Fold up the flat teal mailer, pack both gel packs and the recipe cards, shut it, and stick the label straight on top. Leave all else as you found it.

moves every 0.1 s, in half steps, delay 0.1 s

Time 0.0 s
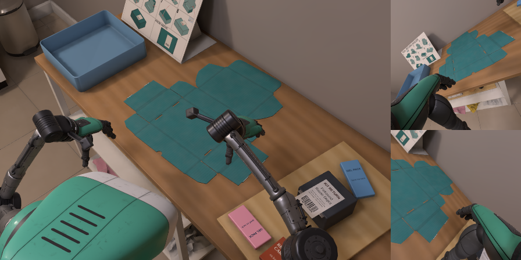C550 R514743440500600500553500585096t515488623i521606624m504606625r487607622l472604602e545726353 L414746446500600500448500415096t515512623i521394624m504394625r487393622l472396602e347761408

hold
R499490498e491514505 L499492498
R498472499502500499500e476528511 L499476498502500499500e494474493
R497458497e460528514 L499460498e491456490
R499462496e453526512 L499460498e490452486
R502478499498500501500e452530512 L499474498e492464488
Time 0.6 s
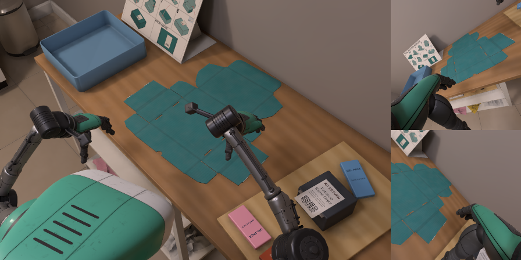C550 R514737440500600501553499585096t515488623i521606624m504606625r487607622l472604602e541730355 L414740446500600501448501415096t515512623i521394624m504394625r487393622l472396602e346756407

R503500503e460538514 L501494502498500501500e494484493
Re478528511
R501506502
L500498500
hold
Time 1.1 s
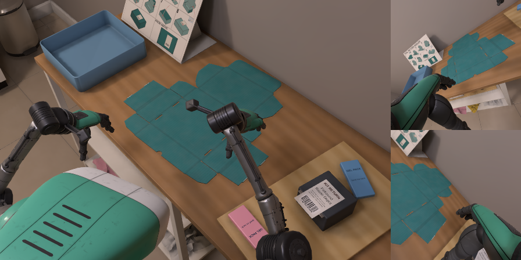C550 R514737441500600500553500585096t515488623i521606624m504606625r487607622l472604602e534736357 L414739447500600500448500415096t515512623i521394624m504394625r487393622l472396602e345751406

R499496498
B501503499
B505510497
B509519494
B514529491
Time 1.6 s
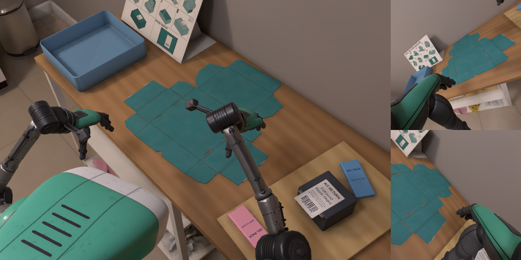C550 R514736442500600500554500584096t515488623i521606624m504606625r487607622l472604602e532736360 L413738449500600501447501415096t515512623i521394624m504394625r487393622l472396602e344751410

B518537487
B522545485
B525552483
B529558481
B531562479
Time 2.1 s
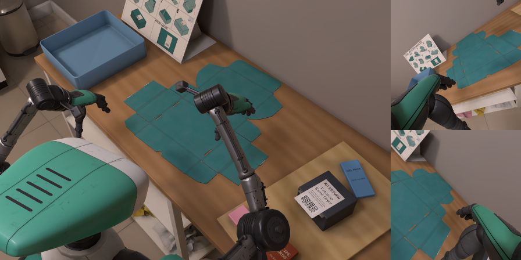C550 R507736460500600500558500581096t515488623i521606624m504606625r487607622l472604602e521736376 L407738472500600501443501418096t515512623i521394624m504394625r487393622l472396602e335751436

B532565478
B533567477
L499498498 B534567478
B533565478
B531563479
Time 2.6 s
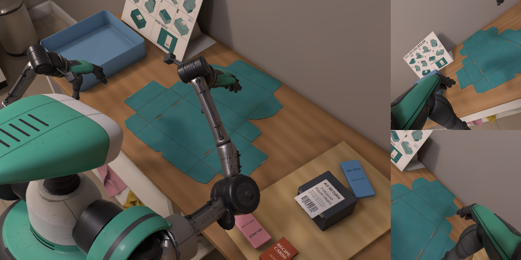C550 R498736486500600500564500577096t515488623i521606624m504606625r487607622l472604602e506736401 L400739506500600501436501423096t515512623i521394624m504394625r487393622l472396602e326751475

B529559480
B526553483
B522546485
B518539487
B515530490
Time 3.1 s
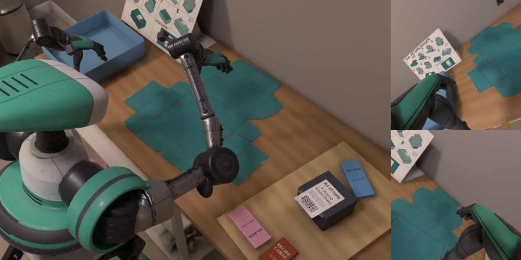C550 R494736505500600500568500573096t515488623i521606624m504606625r487607622l472604602e498736417 L397739530500600500432500426096t515512623i521394624m504394625r487393622l472396602e322751500

B510521493
B505511496
hold
hold
hold
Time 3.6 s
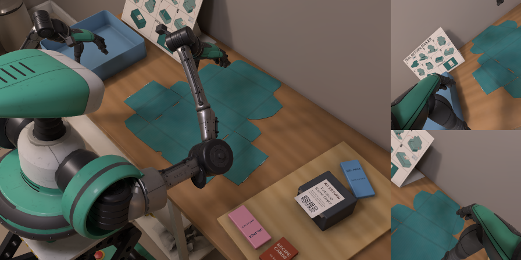C550 R493736510500600500570500572096t515488623i521606624m504606625r487607622l472604602e494736425 L396738537500600501431501428096t515512623i521394624m504394625r487393622l472396602e320751512

hold
hold
hold
hold
hold
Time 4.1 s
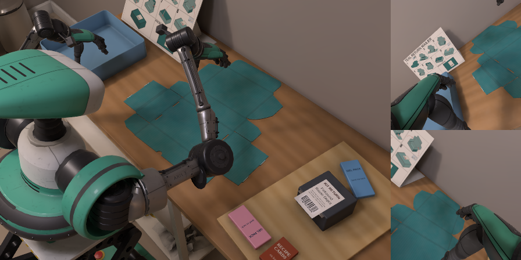C550 R493736510500600500569500572096t515488623i521606624m504606625r487607622l472604602e494736425 L396739537500600501431501428096t515512623i521394624m504394625r487393622l472396602e320751511

R501500498500498500500
R505506494498494501500
R510516485494486502500
R517526474492474502500e523510464
R524536462490464503500e532510445
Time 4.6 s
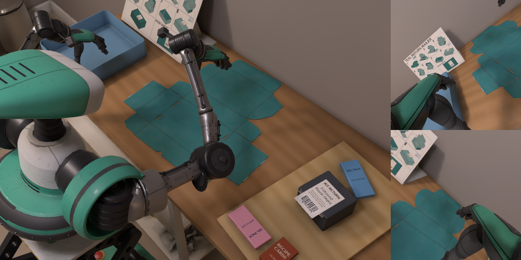C550 R495739507499600497562503578096t515488623i521606624m504606625r487607622l472604602e497737421 L396739537500600501431501428096t515512623i521394624m504394625r487393622l472396602e320751511

R526542448488456503500e536512431
R525546436489448505500e536514416
R523550424492440507500e536516404
R521548415493436506500e532510390
R512546407498434507500e525504382
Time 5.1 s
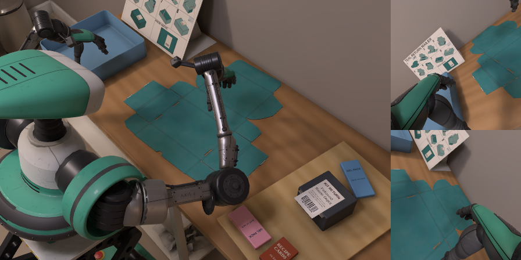C550 R500750493499599489526511596096t515488623i521606624m504606625r487607622l472604602e504740405 L396739537500600501431501428096t515512623i521394624m504394625r487393622l472396602e320751511

R504538403502434508500e518496378
R496532401509436510500e511490376
R490524405513440509500e503482378
R483514409515446510500e495474385
R477506417515454510500e488468397
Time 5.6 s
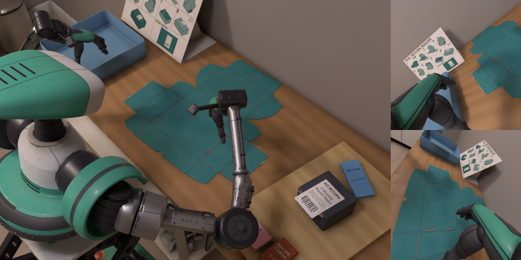C550 R500758469499600494472505596096t515488623i521606624m504606625r487607622l472604602e508739375 L396739537500600500431501428096t515512623i521394624m504394625r487393622l472396602e320751511

R476502428517460508500e485464406
R478498440517468508500e482462420
R479496452516476506500e481468435
R482494461514482504500e483470449
R486494473509488503500e487478464
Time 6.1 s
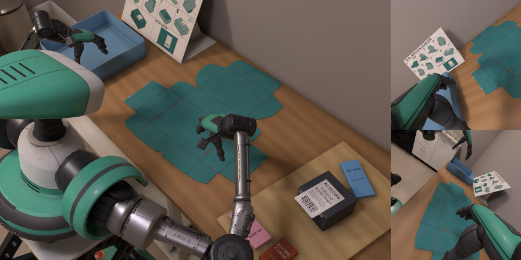C550 R493758453494599509445489583096t515488623i521606624m504606625r487607622l472604602e503729350 L396739537500600501431501428096t515512623i521394624m504394625r487393622l472396602e320751511

R491496484505492503500e492486481
hold
R499500498
hold
hold
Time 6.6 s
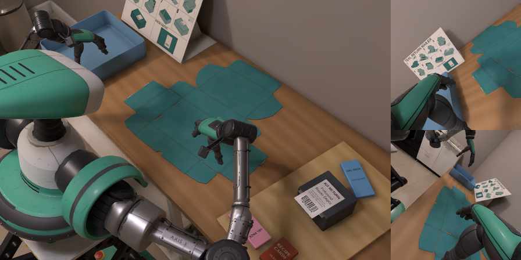C550 R492757451492599511442486580096t515488623i521606624m504606625r487607622l472604602e502727347 L396739537500600501431501428096t515512623i521394624m504394625r487393622l472396602e320751511

hold
L502500499
L510500497499502498500
L520502496497506497500e511502507
L534504496497512497500e520504513
L548506492496516495500e527504515
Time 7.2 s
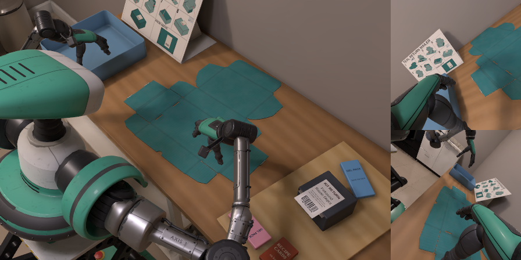C550 R492757451492599511442486580096t515488623i521606624m504606625r487607622l472604602e502727347 L400739536501600499428500431096t515512623i521394624m504394625r487393622l472396602e322751513

L559506489496518493500e530502518
L570508481496522493500e535502521
L579508477496524493500e542500523
L586508472496526493500e547496526
L590508467498528492500e549494525
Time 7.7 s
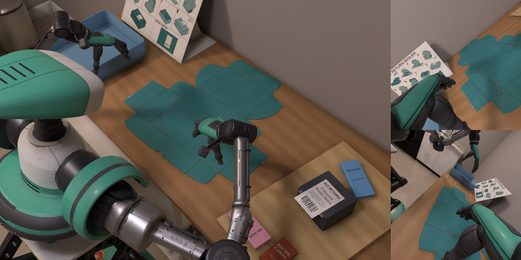C550 R492757451492599511442487580096t515488623i521606624m504606625r487607622l472604602e502727347 L418741531506600495416502445096t515512623i521394624m504394625r487393622l472396602e332750518

L591510461498530494500e552490526
L589510457499530496500e552482526
L586514453501528498500e549478525
L580516453502526499500e547474524
L572518456504524501500e542470521
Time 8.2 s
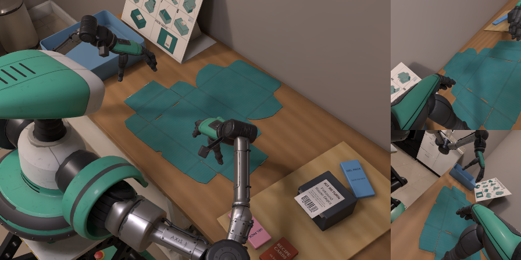C550 R492757451492599511442487580096t515488623i521606624m504606625r487607622l472604602e502727347 L438744522505600494406503465096t515512623i521394624m504394625r487393622l472396602e343747524

L563518458504522501500e539470518
L552520466505520503500e532470516
L543520470505516503500e527472513
L534518475505514503500e522472512
L528514481505510503500e517478509
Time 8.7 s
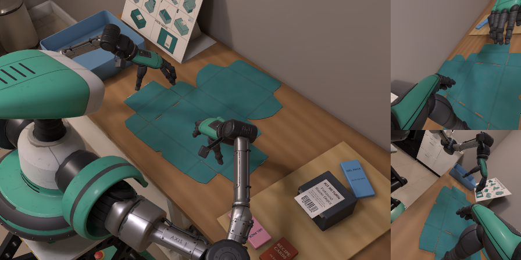C550 R492757451492599511442486580096t515488623i521606624m504606625r487607622l472604602e502727347 L453749513501600498402501483096t515512623i521394624m504394625r487393622l472396602e354738529

L519512488504508501500e512484507
L512508492e507488502
L503504497500502500500
hold
hold
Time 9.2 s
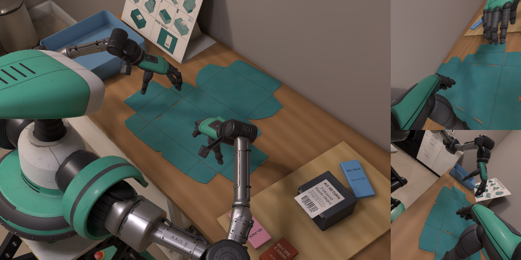C550 R492757451492599511442486580096t515488623i521606624m504606625r487607622l472604602e502727347 L455751511500600500401500486096t515512623i521394624m504394625r487393622l472396602e356736530

L500500500
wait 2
Ri499500500m500491500r500498500
Ri497500500m500470494r500475500l501490505
Ri495500500m501447474r501445484l504460505
Ri495500500m502448453r502440459l507437484
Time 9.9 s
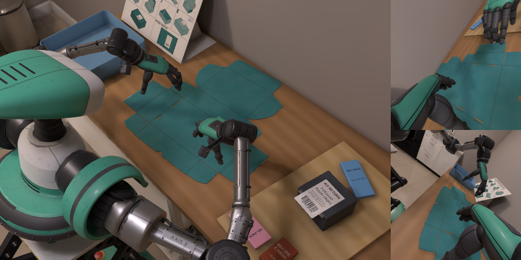C550 R492757451492599511442486580087t515488623i518606624m504575619r488580621l473591608e502727347 L455751511500600500401500486096t515512623i521394624m504394625r487393622l472396602e356736530

Rm502468456r502460446l506447458
Rl502474457
Rm501499492l501496471
Rm500500498l500501489
Rr500500498
